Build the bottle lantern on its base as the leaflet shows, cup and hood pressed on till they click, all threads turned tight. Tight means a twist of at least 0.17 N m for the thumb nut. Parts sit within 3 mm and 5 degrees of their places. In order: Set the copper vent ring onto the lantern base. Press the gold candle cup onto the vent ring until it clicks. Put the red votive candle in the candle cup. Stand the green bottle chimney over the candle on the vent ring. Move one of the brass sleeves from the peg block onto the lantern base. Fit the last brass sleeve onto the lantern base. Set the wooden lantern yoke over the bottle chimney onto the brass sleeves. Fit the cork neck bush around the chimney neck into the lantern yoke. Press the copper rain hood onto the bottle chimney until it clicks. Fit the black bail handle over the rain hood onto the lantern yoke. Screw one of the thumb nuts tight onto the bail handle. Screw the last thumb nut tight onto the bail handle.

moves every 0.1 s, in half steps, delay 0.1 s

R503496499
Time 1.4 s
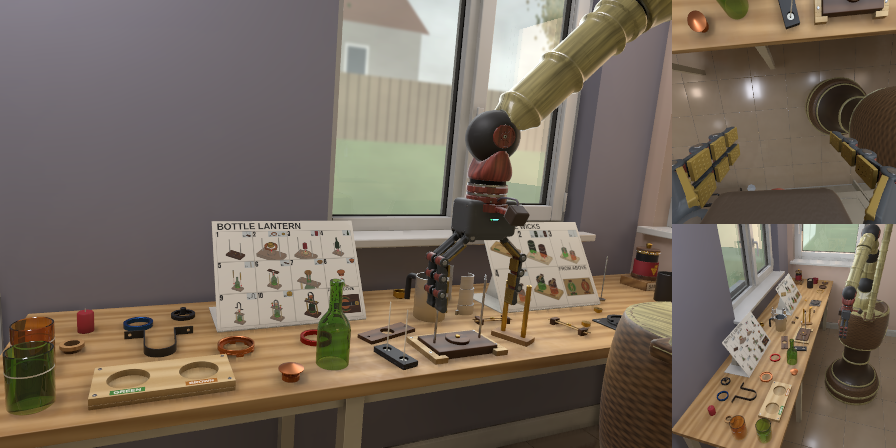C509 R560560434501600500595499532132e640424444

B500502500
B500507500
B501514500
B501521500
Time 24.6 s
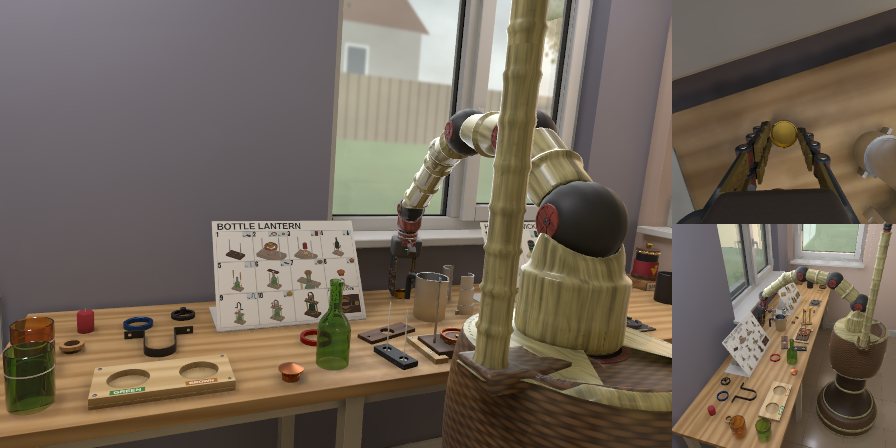C509 R560610625498598517600500510042e578485526

R501492498
R503476495
R502450492
R502416485
R503392479
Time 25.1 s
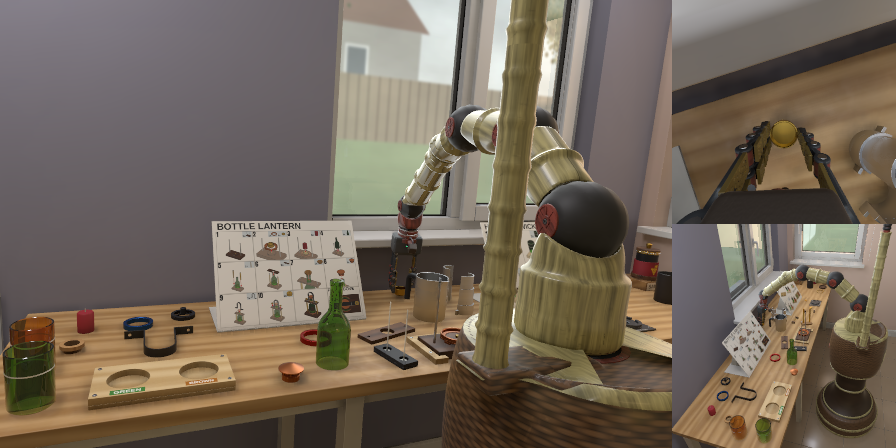C509 R561606625498598518600500510042e578482524

R502372476
R503368474
R505368462
R510378446
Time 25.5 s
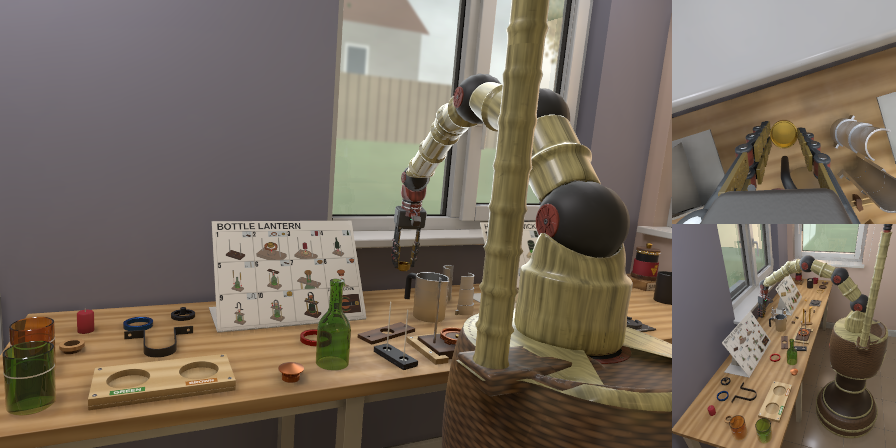C509 R561582620498598518600500510042e579465516

R518402418498496499500
R525430393498494499500
R531464375497492501500
R532484369497490501500
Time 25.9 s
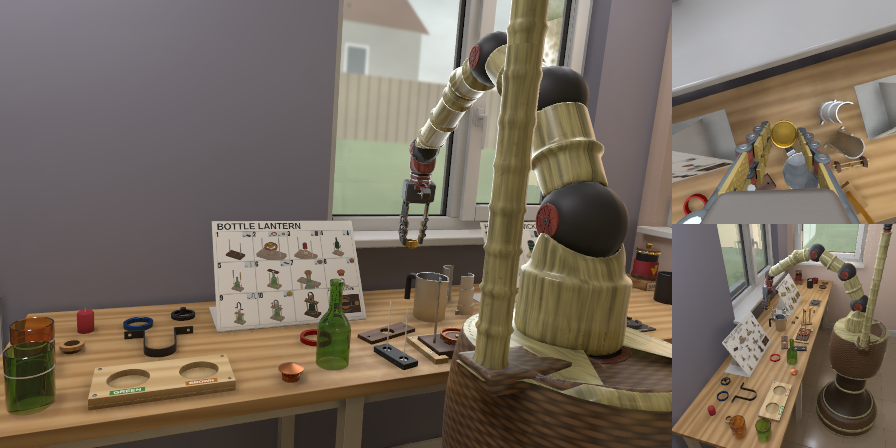C509 R565561602498598519599500513042e584441495

R534498365497488498500
R534498365497486498500
R534498365496486500500
R535498364497486501500
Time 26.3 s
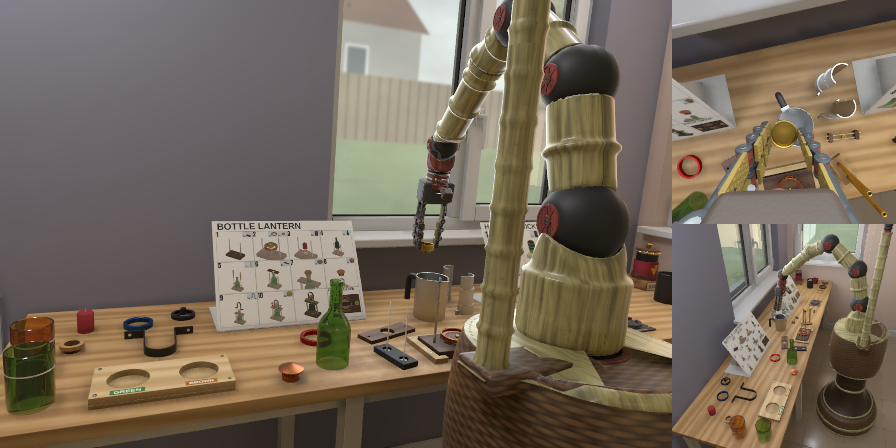C509 R571560578497598519598500520042e587432480

R534498365498488499500
R534498365498488499500
R533506367497488498500
R532520373496490500500
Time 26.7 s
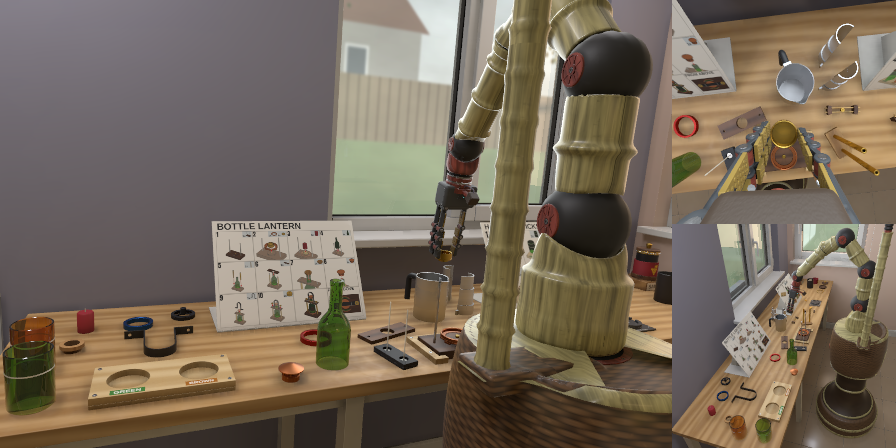C509 R577560551495598518596500529042e592424460

R527556394496494500500
R521590420498496499500
R514616455
R506616481
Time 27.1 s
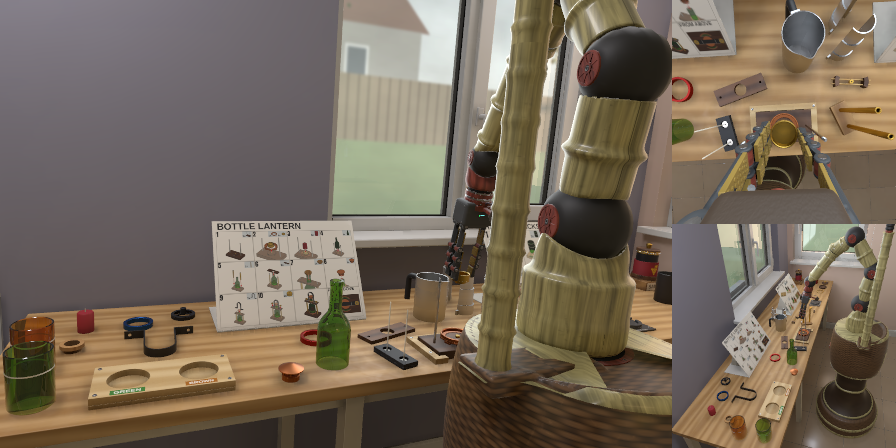C509 R583575528494598517594500535042e593425456

R503602495
R502582497
R502554497
R503530495
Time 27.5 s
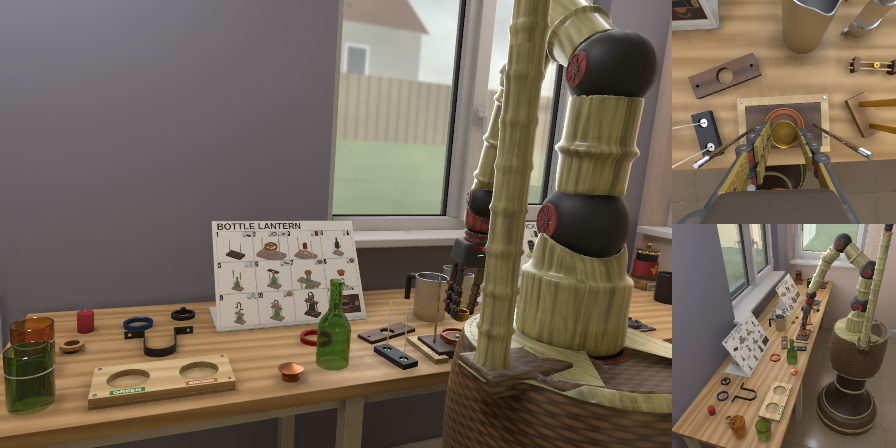C509 R583595527494599516594500535042e592435470

R503508499
hold
hold
R501498498
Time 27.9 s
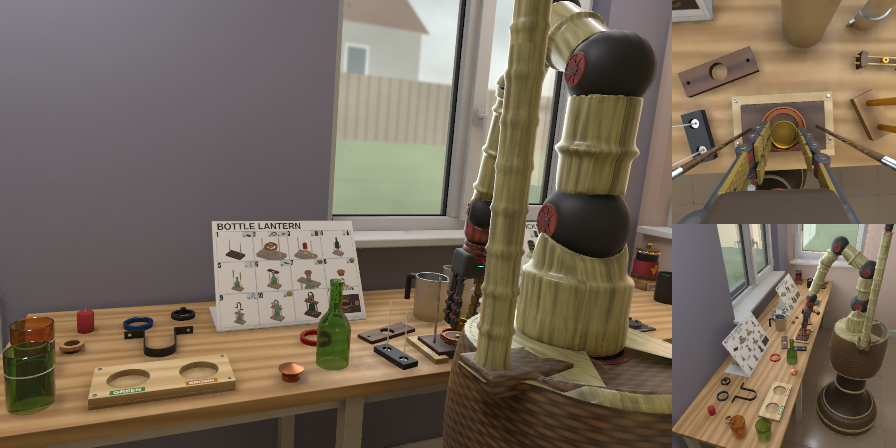C509 R583598527494598517594500535042e592436470

hold
hold
R500498500
hold
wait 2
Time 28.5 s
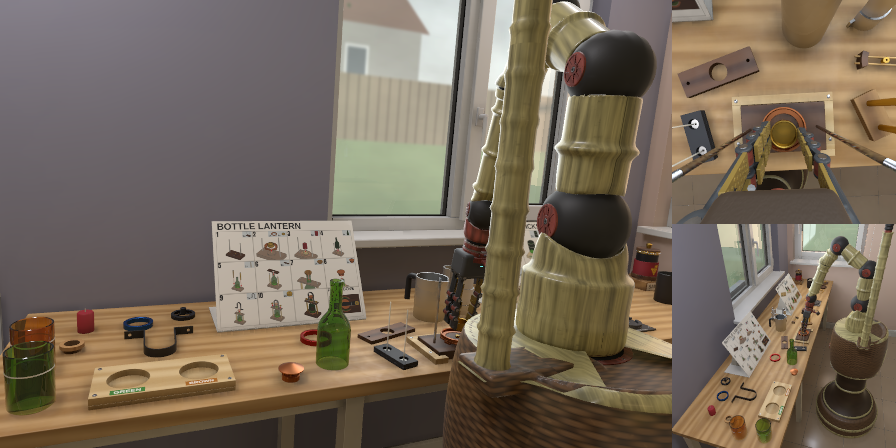C509 R583598527494598517594500535042e592436471

hold
R501498498
R501502498
R501506498
R501508498
R501506498
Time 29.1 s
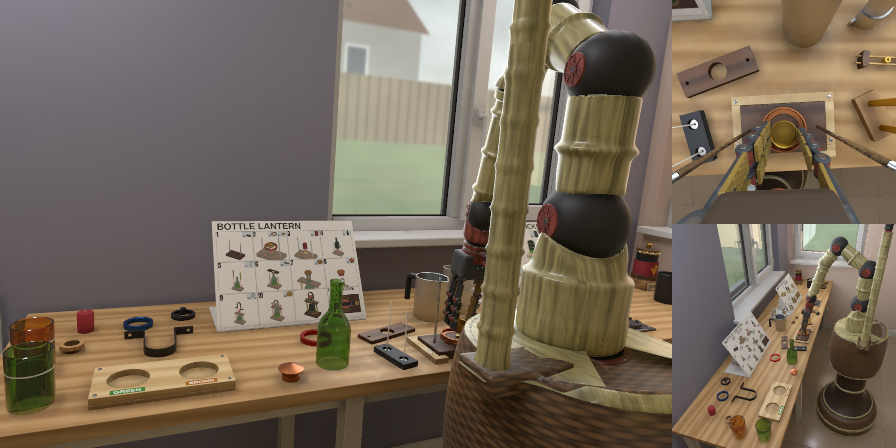C509 R583600527494598517594500535042e592437472

R501506498
R501506498
R501508498
R501508498
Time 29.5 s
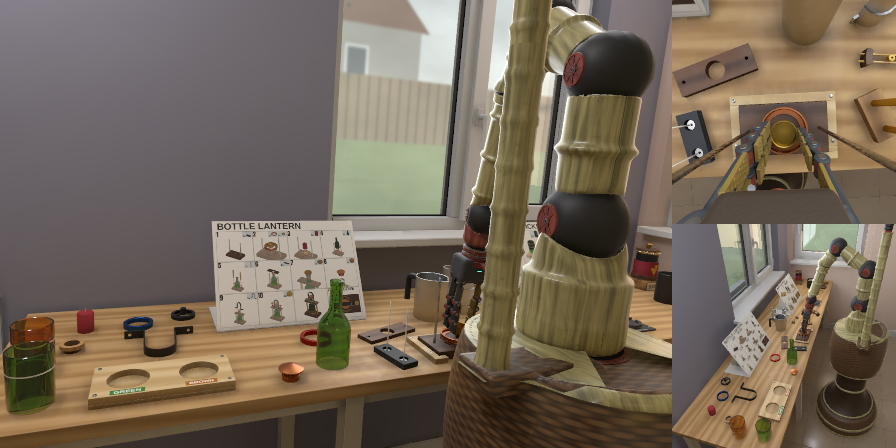C509 R583601527494598517594500535042e592438472

R501508498
R503504499
hold
R501500498
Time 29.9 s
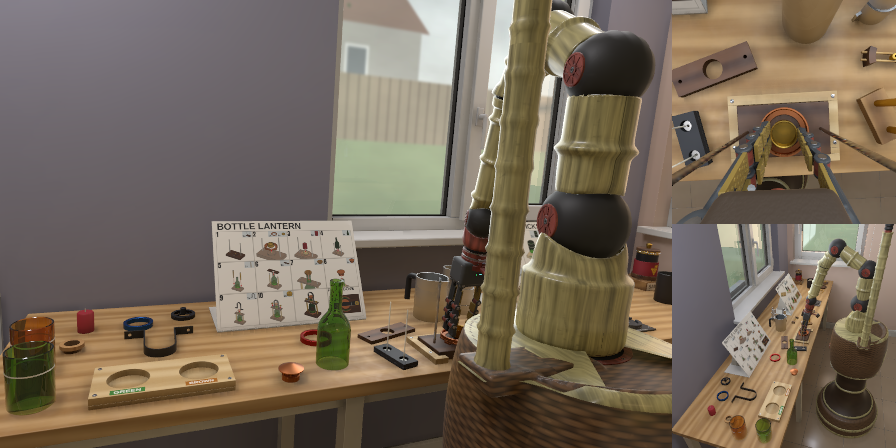C509 R583603527494598517594500535042e591440473

hold
hold
R501504498
R501506498
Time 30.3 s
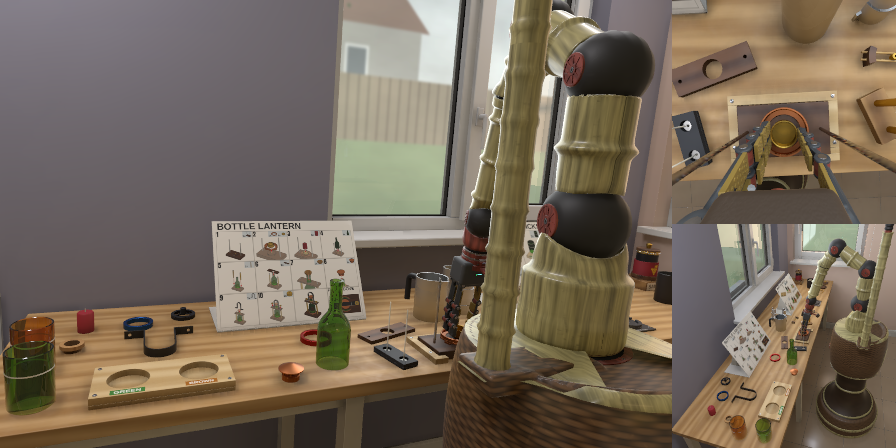C509 R583603527494598517594500535042e591440474

R502510497
R502514497
R502516497
R502518497498500499500
